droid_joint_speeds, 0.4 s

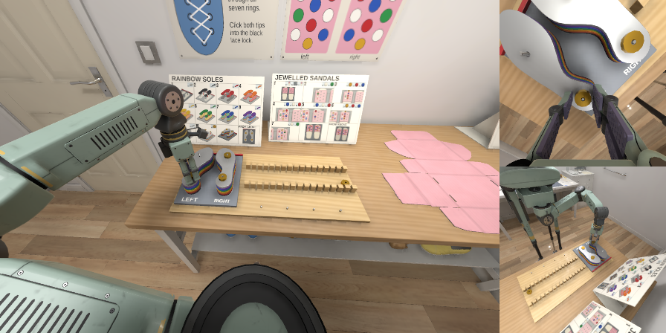R joints -91 110 79 112 67 92 27, 598 220 94, 0 0 -100, -78 -62 0, 34. Torso joints 584. Base. Head 3 45. Camera 237 4 496, 71 4 -71, 5 -100 0

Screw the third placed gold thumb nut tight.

[-0.01, 0.02, 0.01, 0.00, -0.03, -0.01, -2.07, 0.71, -0.002, 0.000, 0.000, 0.000, 0.00, 0.00]
